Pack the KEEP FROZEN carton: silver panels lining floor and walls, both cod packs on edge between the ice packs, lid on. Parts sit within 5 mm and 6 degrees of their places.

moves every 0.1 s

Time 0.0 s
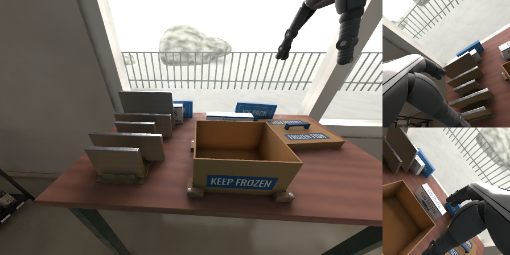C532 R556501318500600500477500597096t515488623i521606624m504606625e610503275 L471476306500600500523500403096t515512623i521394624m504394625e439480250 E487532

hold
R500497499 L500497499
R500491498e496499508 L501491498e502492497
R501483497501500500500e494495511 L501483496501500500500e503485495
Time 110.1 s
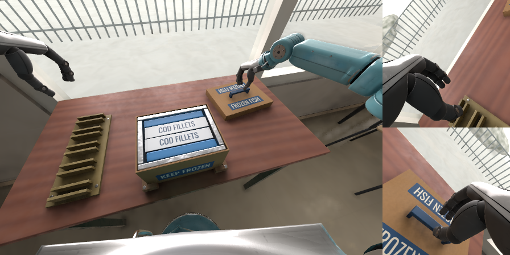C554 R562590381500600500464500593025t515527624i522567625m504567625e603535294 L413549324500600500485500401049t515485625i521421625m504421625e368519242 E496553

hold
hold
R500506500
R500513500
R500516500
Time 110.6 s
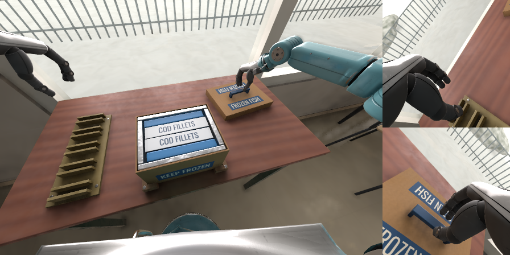C554 R562592381500600500464500593025t515527624i522567625m504567625e603537294 L413549324500600500485500401049t515485625i521421625m504421625e368519242 E496553

R500514500
R500509500
hold
hold
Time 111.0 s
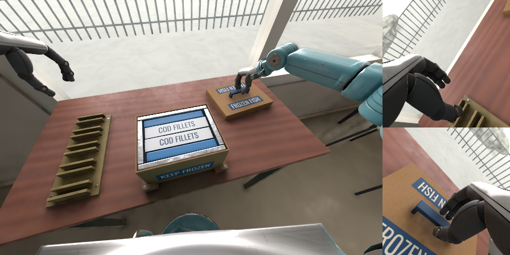C554 R562596381500600500464500593025t515527624i522567625m504567625e603539294 L413549324500600500485500401049t515485625i521421625m504421625e368519242 E496553

R500500500t500503500i500499500m500498500
Rt500506500i500496500m500495500
hold
Rt500505500i500496500m500495500
Rt500499500i500496500m499500500
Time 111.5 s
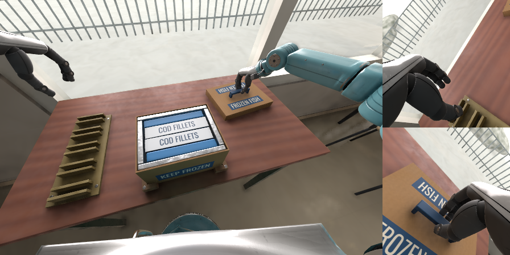C554 R562596381500600500464500593017t515531625i522563625m504563626e603539294 L413549324500600500485500401049t515485625i521421625m504421625e368519243 E496553

Rt500502499i499500500m500499500
Rt501507498i499498499m500498499
Rt501513496i499495498m501496498
Rt501514496i500493498
Rm500496498
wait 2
R500488500
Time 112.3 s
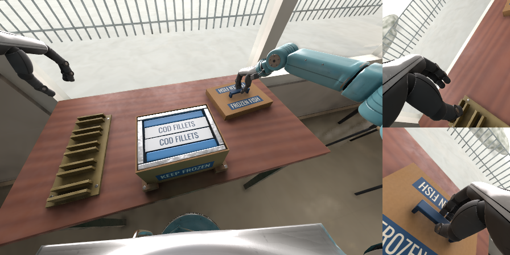C554 R562596381500600500464500593015t515533624i521563625m504563625e603539294 L413549324500600500485500401049t515485625i521421625m504421625e368519242 E496553

R499474500
R497457498501501500500
R495449495501502499500
R491445491e503473496
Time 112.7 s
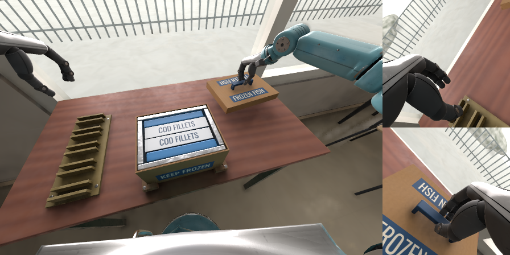C554 R561581380500600501465499594015t515533624i521563625m504563625e604532293 L413549324500600500485500401049t515485625i521421625m504421625e368519242 E496553

R487448486501502500500e503473496
R481454479e504476494
R476460473500501500500
R470469468500501499500
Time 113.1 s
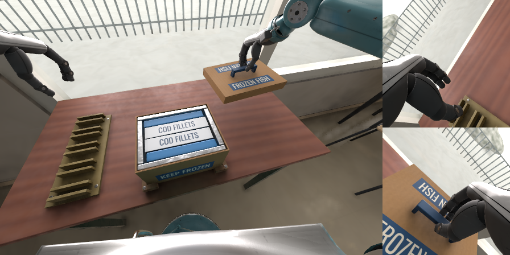C554 R553561372501600502467498594015t515533624i521563625m504563625e606522291 L413549324500600500485500401049t515485625i521421625m504421625e368519242 E496553

R466478464501502499500
R464488462
R463494460501502500500
R462498460e493488502
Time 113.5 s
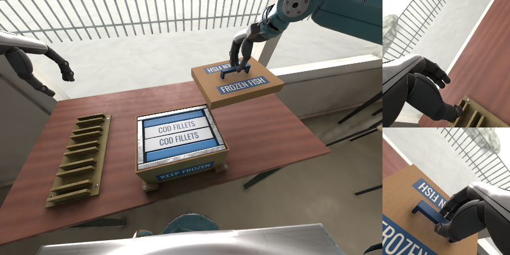C554 R539555356502600504470497595015t515533624i521563625m504563625e605517290 L413549324500600500485500401049t515485625i521421625m504421625e368519242 E496553

R462499460500501500500e489487504
R462500459500502500500e485487506
R462499459
R463499460500501500500
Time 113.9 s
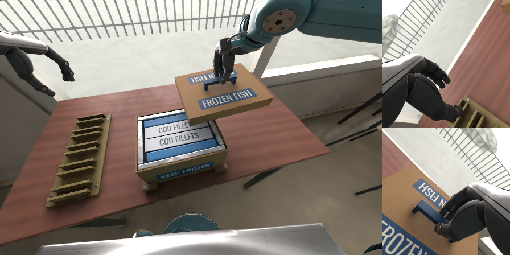C554 R523555339502600505472496596015t515533624i521563625m504563625e599512292 L413549324500600500485500401049t515485625i521421625m504421625e368519243 E496553

R463499460500501499500
R462500460500502499500
R462500460501502500500e462483509
R462500460501502500500e459482507
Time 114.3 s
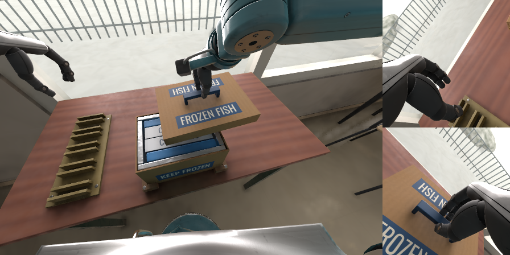C554 R507555322503600506474495596015t515533624i521563625m504563625e586506297 L413549324500600500485500401049t515485625i521421625m504421625e369519242 E496553

R464501460e456484505
R468501465500501500500
R474501472
R480503479
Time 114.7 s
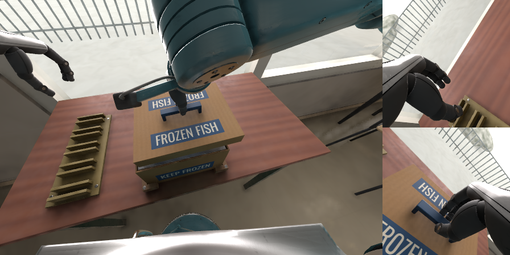C554 R493556307504600507476494597015t515533624i521563625m504563625e569501298 L413549324500600500485500401049t515485625i521421625m504421625e369519243 E496553

R485504484
R492503491
hold
hold
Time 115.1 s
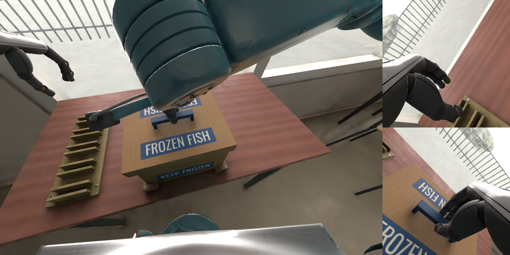C554 R489557303504600507476495597015t515533624i521563625m504563625e563500298 L413549324500600500485500401049t515485625i521421625m504421625e369519242 E496553

hold
R500503500500499501500
R501507500501499501500
R501508501501499501500
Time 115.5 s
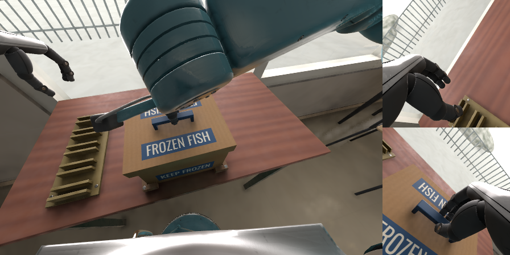C554 R489559303503600507475494597015t515533624i521563625m504563625e563501299 L413549324500600500485500401049t515485625i521421625m504421625e368519242 E496553

R501507503t500511497i500492498
R502505504
R503504504
R502506503
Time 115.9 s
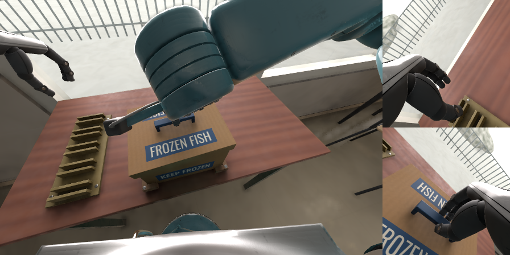C554 R490561304502600507474494596015t515533624i522562625m504563625e565503300 L413549324500600500485500401049t515485625i521421625m504421625e368519242 E496553

R501508502499500501500
R502509502497500502500
R502510503496500502500
R502511503496500502500
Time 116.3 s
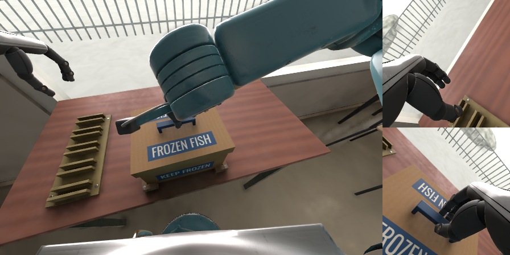C554 R491565305500600504475496597015t515533624i522562625m504563625e567506301 L413549324500600500485500401049t515485625i521421625m504421625e368519242 E496553

R501510502e503506502
R501510501499500501500e502503501
R500510500
R500506500
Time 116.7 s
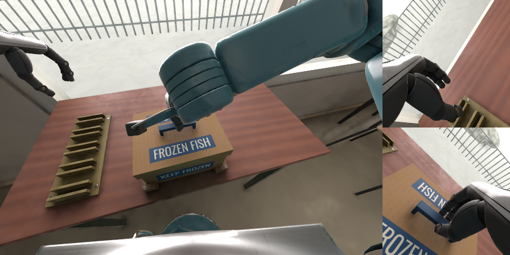C554 R491570306498600501475498597015t515533624i522562625m504563625e568508302 L413549324500600500485500401049t515485625i521421625m504421625e368519242 E496553

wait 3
R500502500t500506499i500496499m500498500
Rt500501500i500500501m500500501
Rt500499500i500501500m500501500
Rt500499500i500502500m500502500
Rt500498499i500502499m500502499
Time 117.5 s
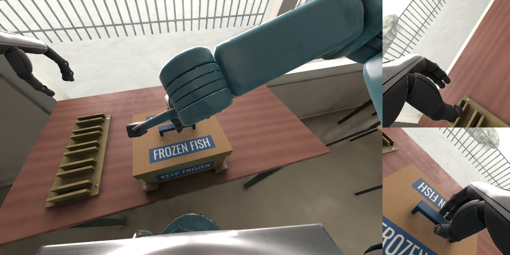C554 R491570306498600502475498597018t515531625i522564626m504564625e567509302 L413549324500600500485500401049t515485625i521421625m504421625e368519242 E496553

Rt500497500i500503500m500503500
Rt500496500i500503500
Rt500496500
Rm500501500
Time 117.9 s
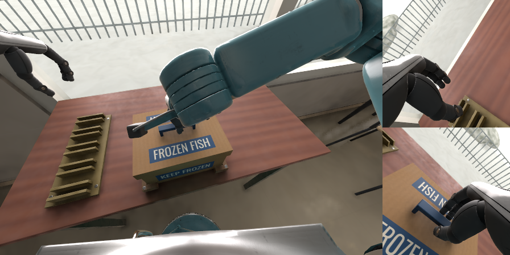C554 R491571306498600501475498597025t515527624i522567625m504567625e567509302 L413548324500600500485500401049t515485625i521421625m504421625e368519242 E496553

Ri499501500
R500494500
R500485500
R502474501
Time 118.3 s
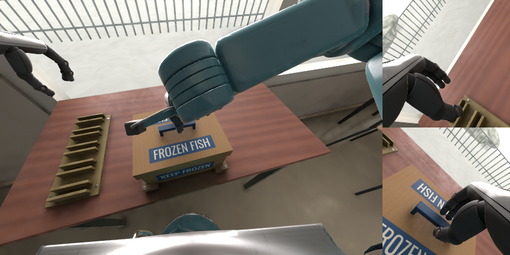C554 R491568306498600502475498597027t515526624i521568625m504567625e568507301 L413548324500600500485500401049t515485625i521421625m504421625e368519242 E496553

R504466501
R513463504
R526465508
R537471512e543492485
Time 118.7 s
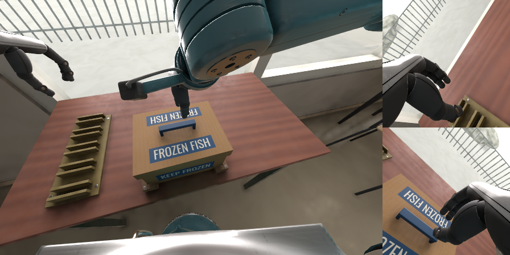C554 R497553308498600502475498597027t515526624i521568625m504568625e576502298 L413549324500600500485500401049t515485625i521421625m504421625e369519242 E496553

R544479514
R541486513
R533490510
R521494507
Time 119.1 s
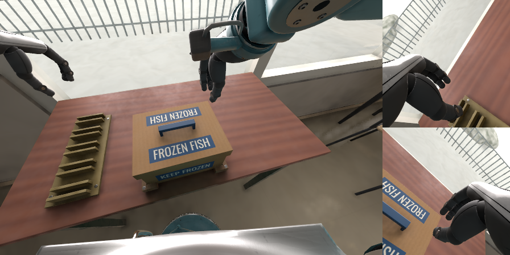C554 R513546313498600502475498597027t515526624i521568625m504568625e594503291 L413548324500600500485500401049t515485625i521421625m504421625e368519242 E496553

R509497503
hold
hold
hold
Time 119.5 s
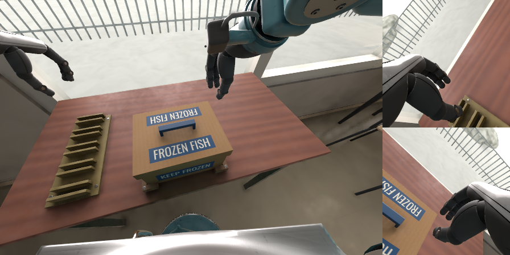C554 R516545313498600501475498597027t515526624i521568625m504568625e596504290 L413548324500600500485500401049t515485625i521421625m504421625e369519242 E496553

hold
hold
hold
hold
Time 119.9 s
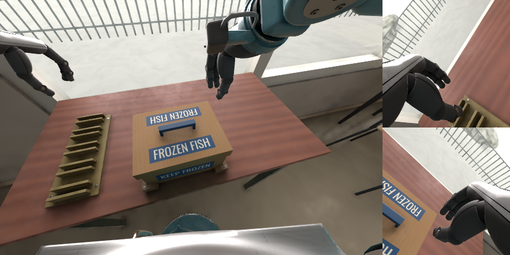C554 R515545313499600502475498597027t515526624i521568625m504568625e596504290 L413548324500600500485500401049t515485625i521421625m504421625e368519242 E496553

hold
hold
hold
hold
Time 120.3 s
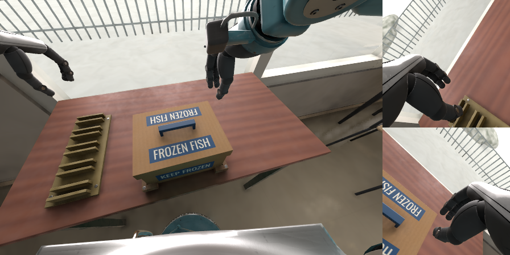C554 R515545313499600502475498597027t515526624i521568625m504568625e596504290 L413548324500600500485500401049t515485625i521421625m504421625e368519242 E496553

done
